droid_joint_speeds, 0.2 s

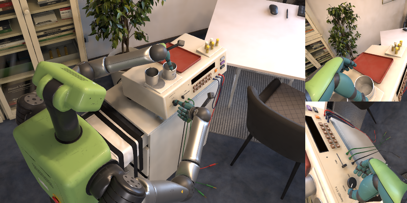R joints 42 7 -33 68 57 -64 96, 661 54 922, 2 98 -20, 51 -18 -84, 45, tips 15 17 124, 21 76 125, 4 76 125, -12 77 122, -27 79 109. L joints 70 24 -57 83 17 -100 101, 717 192 1087, 39 -9 -92, -50 -85 -13, 91, tips 15 6 125, 21 -100 126, 4 -100 125, -12 -100 122, -27 -98 105. Camera -220 -577 2125, 50 45 -74, 69 -73 2

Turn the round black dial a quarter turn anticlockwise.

[0.01, -0.08, -0.03, -0.04, -0.06, 0.04, 0.04, 0.62, 0.000, 0.011, 0.000, 0.000, -0.014, 0.000, 0.000, -0.014, 0.000, 0.000, -0.014, 0.000, 0.000, -0.009, 0.000, 0.00, 0.00, 0.00, 0.00, 0.00, 0.00, 0.00, 0.05, 0.000, 0.000, 0.000, 0.000, 0.000, 0.000, 0.000, 0.000, 0.000, 0.000, 0.000, 0.000, 0.000, 0.000, 0.000]
